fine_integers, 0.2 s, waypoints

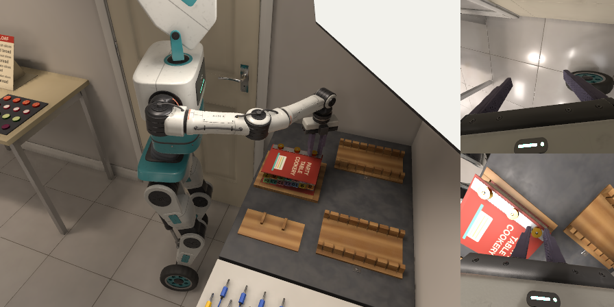R 600 -32 918, 0 0 -100, 97 26 0, 31. L -180 325 394, -34 0 -94, 94 3 -34, 128. Base. Camera 359 -1116 1860, -7 74 -67, 100 8 -2
59953,-3227,91797,-19133,-24915,-48,3079,-18029,32479,39358,-20033,-20553,3483,12800,0,0,0

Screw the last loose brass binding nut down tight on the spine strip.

59987,-3211,91848,-12163,-28954,-47,3079,-18028,32479,39354,-20034,-20553,3485,12800,6,-1,1
